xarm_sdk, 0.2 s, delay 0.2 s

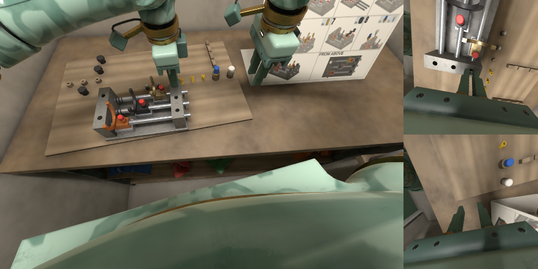R 415 -223 967, 0 1 -100, 99 -11 0, 30. L 475 -18 943, 0 -1 -100, 99 -11 0, 8. Base. Camera 166 -15 1252, 39 -10 -91, -25 -97 0
right.set_servo_cartesian([415.2, -223.3, 967.2, 179.9, -0.4, 83.7])
right.set_gripper_position(234)
left.set_servo_cartesian([475.4, -17.6, 942.8, 180.0, 0.6, 83.9])
left.set_gripper_position(64)
base.move(0.0, 0.0, 0.0)

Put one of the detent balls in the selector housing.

right.set_servo_cartesian([415.2, -223.3, 967.3, 179.8, -0.4, 83.7])
left.set_servo_cartesian([475.6, -18.4, 938.9, 179.9, 0.6, 83.9])
left.set_gripper_position(0)
base.move(0.0, 0.1, 0.0)
